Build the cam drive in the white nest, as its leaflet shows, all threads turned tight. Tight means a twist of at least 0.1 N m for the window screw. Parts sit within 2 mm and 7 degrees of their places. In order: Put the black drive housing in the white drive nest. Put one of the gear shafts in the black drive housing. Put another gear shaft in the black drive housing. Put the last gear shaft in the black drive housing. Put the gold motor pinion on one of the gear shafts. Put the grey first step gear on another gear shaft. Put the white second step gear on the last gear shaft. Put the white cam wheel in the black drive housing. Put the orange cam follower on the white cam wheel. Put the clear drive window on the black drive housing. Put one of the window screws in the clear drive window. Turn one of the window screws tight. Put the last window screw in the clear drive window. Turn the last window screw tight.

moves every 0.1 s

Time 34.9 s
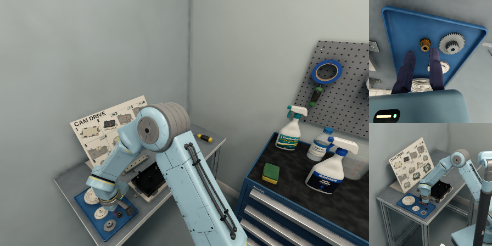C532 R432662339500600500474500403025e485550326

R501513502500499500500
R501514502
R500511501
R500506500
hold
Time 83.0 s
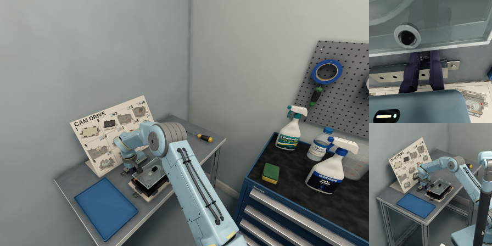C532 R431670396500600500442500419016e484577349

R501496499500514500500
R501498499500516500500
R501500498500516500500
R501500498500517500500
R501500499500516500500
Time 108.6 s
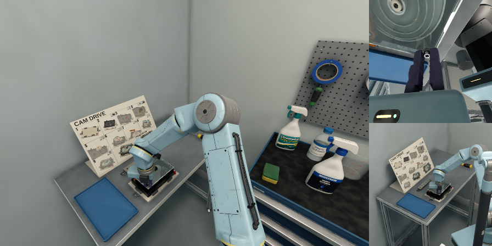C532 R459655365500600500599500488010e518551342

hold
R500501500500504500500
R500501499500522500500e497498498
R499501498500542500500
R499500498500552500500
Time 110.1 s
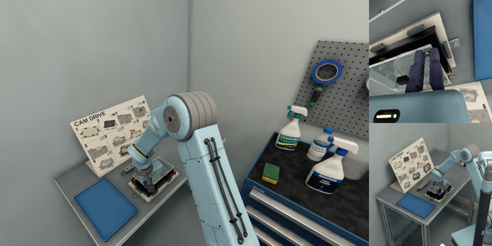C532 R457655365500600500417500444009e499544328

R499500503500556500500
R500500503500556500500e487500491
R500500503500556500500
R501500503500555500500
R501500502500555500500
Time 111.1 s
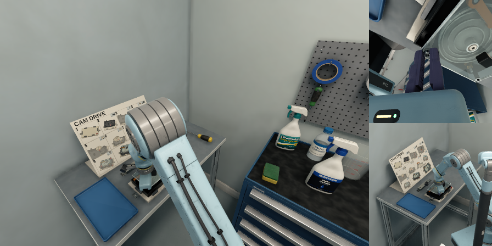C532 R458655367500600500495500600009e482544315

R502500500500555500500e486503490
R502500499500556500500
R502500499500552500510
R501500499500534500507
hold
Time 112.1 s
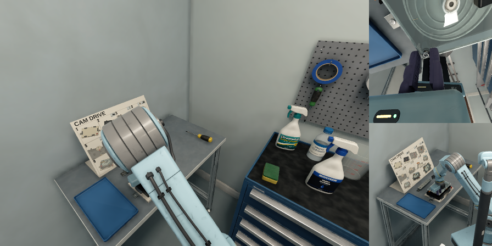C532 R460654367501600500574499568017e475546310

R498500503500457500500
R497500502500446500500
R497500501500444500500
R496500501500444500500
R496500500500445500500
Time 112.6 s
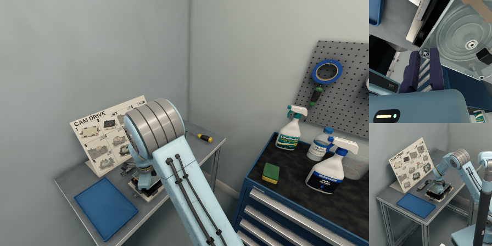C532 R458655368501600500492500600017e483545316

R497500499500445500500
R497500498500444500500
R497500498500444500500e517499513
R498500498500445500500
R499500497500445500500
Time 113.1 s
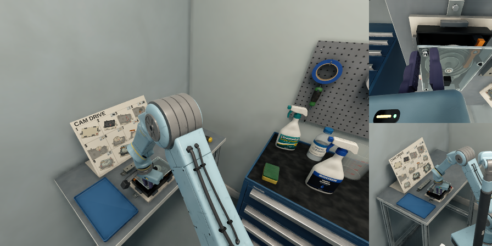C532 R456655367500600500406500533017e491544322

R499500496500445500500
R500500496500445499500
R501501497500445499500
R501501497500445500500
R502500497500445500500
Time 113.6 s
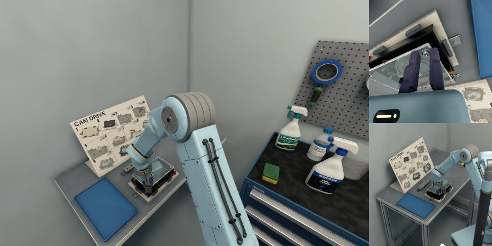C532 R457655365500600500425500434017e499544328

R503500497500445500500
R503500498500445500500e519504513
R504501499500446500500
R504501500500445500500
R503500500500444500500
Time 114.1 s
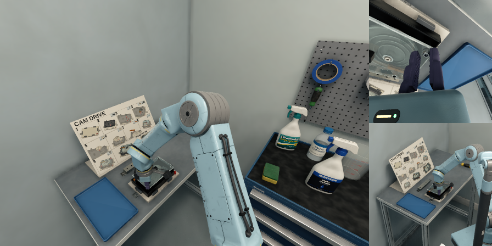C532 R458655364500600500519500402017e508546334

R503500501499444500500
R503501502500444500500
R503501503500445500500
R502501502500446500500
R502501503500448500500
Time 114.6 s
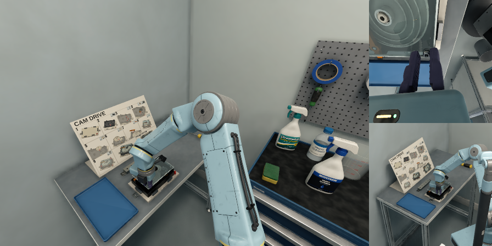C532 R459655365500600500594500467017e516550340

R501501502500466500500
R501501501499486500500
hold
hold
R499501501
R498501501501501500483
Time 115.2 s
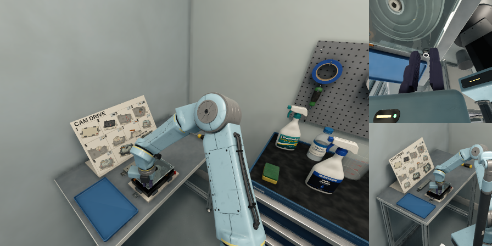C532 R460655365500600499599500488017e518552343

hold
hold
hold
R499501500500504500500
R499501499500523500500
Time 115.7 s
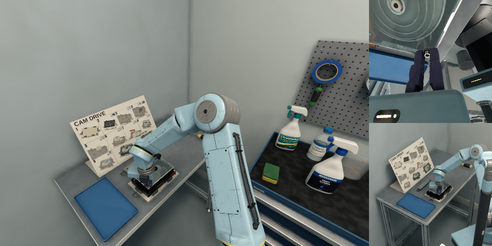C532 R459655365500600500599500487009e518551342

R499501498500543500500e492495494
R499501498500553500500
R499501499500555500500
R498501499500556500500
R498500499500556500500
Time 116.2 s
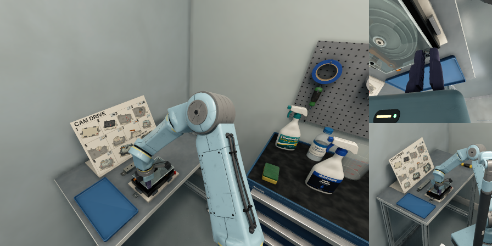C532 R459655365500600500547500412009e512548337

R497500500500555500500
R497500500500556500500
R497500501500556500500
R498500502500556500500
R498500502500556499500
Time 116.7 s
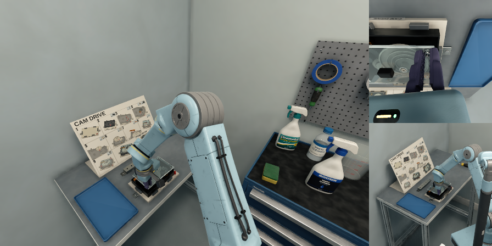C532 R457655365500600500447500415009e503545331

R498500502500555499500
R499500503500555500500
R499500503500555500500
R500500503500555500500
R500500503500556500500
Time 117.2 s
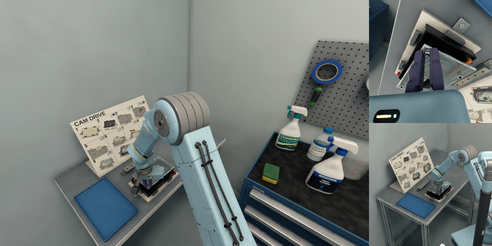C532 R457655366500600500400500493009e495544324

R501500503500555500500
R502500503500555500500
R502500502500555500500e487501491
R502500502500555500500
R502500501500555500500
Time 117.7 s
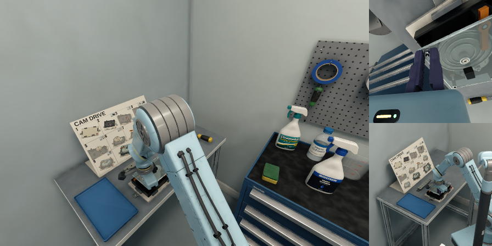C532 R458655367500600500453500589009e487544319

R502500501500556500500
R502500500500555500500
R502500500500555500500
R502500499500554500500
R502500499500553500510
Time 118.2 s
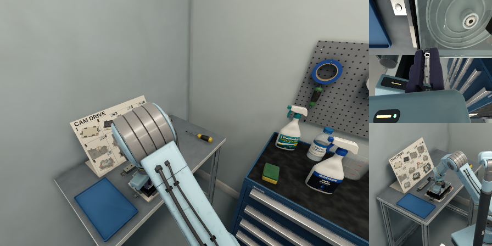C532 R459655367501600500545500590009e477546312

R501500499500535500507
hold
hold
hold
R501500501500500500500
R502500501500498500500
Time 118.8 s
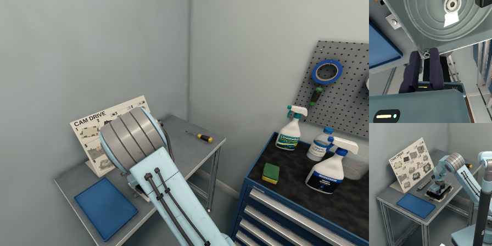C532 R459654367501600500577499564016e474547310

R501500502500479500500e510497508
R499500502500457500500
R497500502500447500500
R496500501500444500500
R496500501500445500500
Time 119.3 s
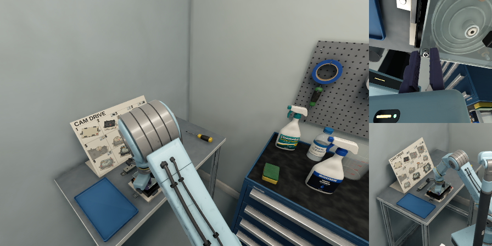C532 R458655368501600500513500599016e481545315

R497500500500445500500
R497500499500445500500
R497500498500445500500
R498500498500445500500e517499512
R498500497500444500500
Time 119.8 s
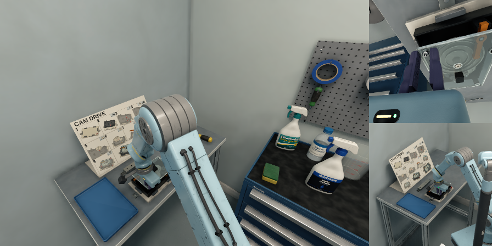C532 R457655367500600500420500560016e490544321

R499501498500445500500
R499501497500445500500
R500500496500445500500
R501500496500446500500
R501501497500444500500
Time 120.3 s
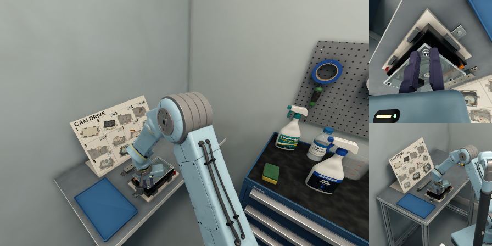C532 R456655365500600500408500462016e498544327

R502501497500444500500
R502501498500445500500e517503512
R503501498500445500500
R503501499500445500500
R503501499500444500500
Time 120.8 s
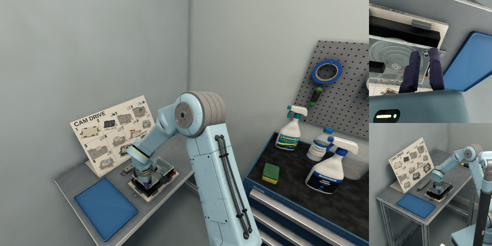C532 R458655364500600500488500401016e507546333

R503501500500445500500
R504501501500445500500
R504501502500445500500
R503501503500445500500e518509514
R502501503500446500500
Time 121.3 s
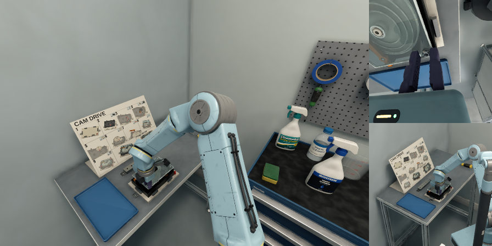C532 R459655364500600500580500441016e515549340

R502501503500449500500
R501501502500465500500
R501501501500486500500
R500501501
hold
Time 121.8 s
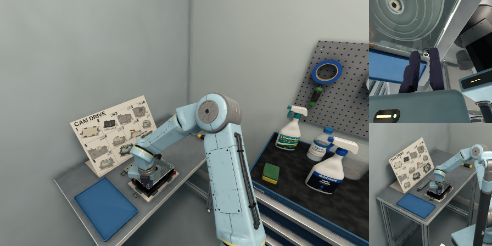C532 R460655365500600500599500488016e519552343

hold
hold
R498501501500501500483
hold
hold
hold
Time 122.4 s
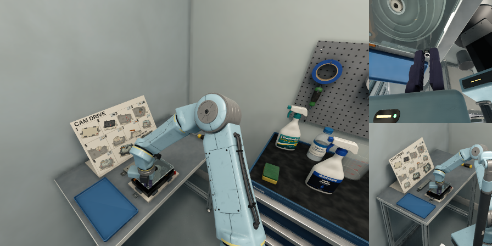C532 R459655365500600500599500488010e519552343

R500501500500502500500
R499501499500518500500
R499501498500539500500
R499501498500552500500
R498501498500556500500
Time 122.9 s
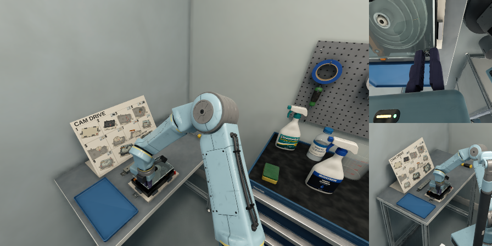C532 R459655365500600500582500443009e515550340

R498501498500556500500
R497501499500557500500
R497501500500556500500
R497500500500555500500e486496490
R497500501500556500500
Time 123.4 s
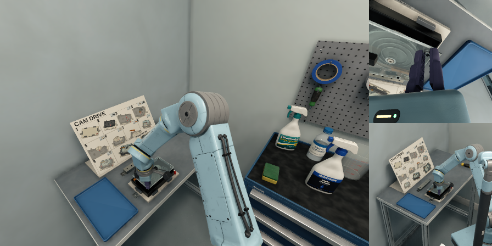C532 R458655364500600500491500400009e507546334

R497500501500556500500
R498500502500556500500
R498500502500555500500
R499500503500555499500
R499500503500555500500
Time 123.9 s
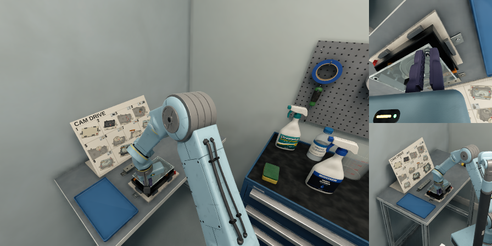C532 R457655365500600500409500459009e499544327

R500500503500555500500
R500500503500555500500
R501500503500556500500
R501500503500555500500
R502500502500555500500
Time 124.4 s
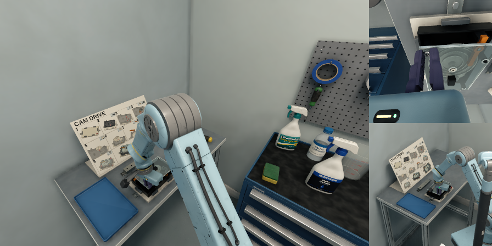C532 R457655366500600500413500550009e490544321

R502500502500555500500e487501491
R502500501500555500500
R502500501500556500500
R502500500500555500500
R503500500500556500500
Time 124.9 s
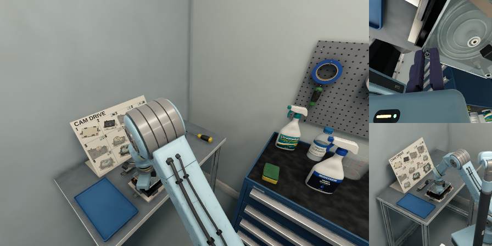C532 R458655367501600500511500599009e482544315

R503500499500556500500
R502500499500555500510
R501500499500539500507
R500500499500516500500
hold
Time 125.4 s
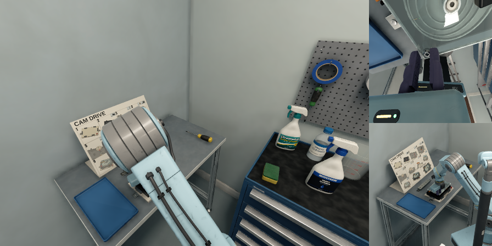C532 R459654367500600500577500563017e475546310

hold
R501500501
R502500501500499500500
R501500502500483500500
R499501502500460500500e515496512
R497500502500447500500
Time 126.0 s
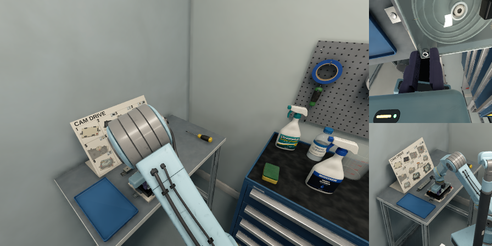C532 R459655367501600500556500583017e478546312

R496500502500443500500
R496500501500443500500
R497500500500443500500
R497500499500444500500
R496500498500444500500
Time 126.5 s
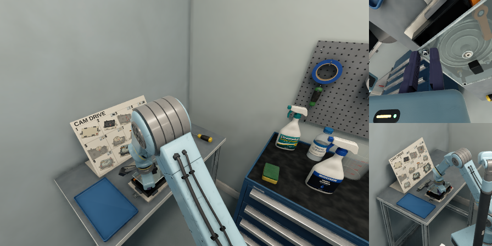C532 R458655367501600500463500593017e486544319

R497500498500444500500
R498500498500443500500e517500513
R499500497500443500500
R500500496500444500500
R500500496500444500500
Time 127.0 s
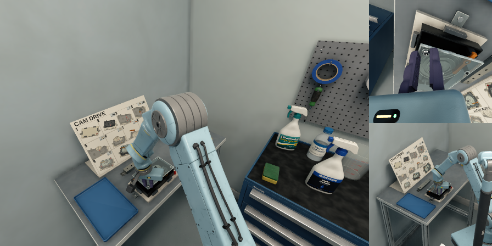C532 R456655366500600500400500500017e495544325

R501501497500444499500
R501501497500444499500
R502500496500444500500
R503500497500443500500
R503500498500444500500e519504514
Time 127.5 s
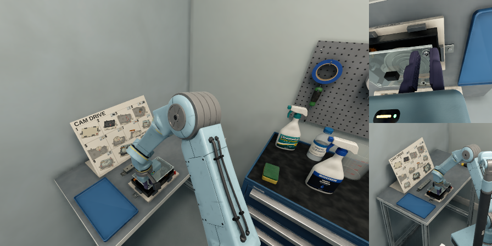C532 R457655364501600500452500412017e503545330

R503501500500444500500
R504501501500443500500
R504500500500444500500
R504500501499445500500
R504501502499446500500
